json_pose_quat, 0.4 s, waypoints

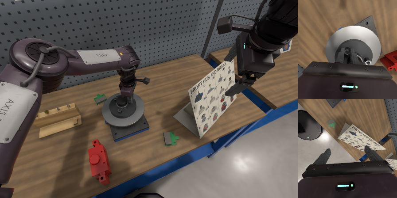R 444 -236 453, 29 0 -96, 94 -19 28, 110. L 611 95 137, 0 0 -100, -98 20 0, 18. Base. Head 0 50. Camera 134 -1 719, 63 0 -77, 0 -100 0
{"right": {"position": [0.444, -0.236, 0.453], "rotation": [0.093, 0.764, 0.629, 0.113], "gripper": 0.110}, "left": {"position": [0.611, 0.095, 0.137], "rotation": [0.000, 0.634, -0.773, 0.000], "gripper": 0.018}, "base": [0.000, 0.000, 0.000], "head": [-0.001, 0.879]}

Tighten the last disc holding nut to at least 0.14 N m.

{"left": {"position": [0.610, 0.096, 0.137], "rotation": [0.000, 0.634, -0.773, -0.001], "gripper": 0.033}}
